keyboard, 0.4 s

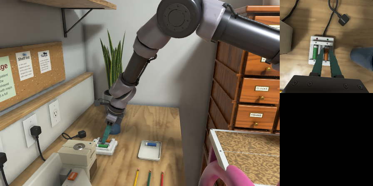R -147 468 762, -34 94 5, 14 0 99, 19. Camera 508, 0 32 95, 100 -1 0

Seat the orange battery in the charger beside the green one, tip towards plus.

> a3 r9 z8
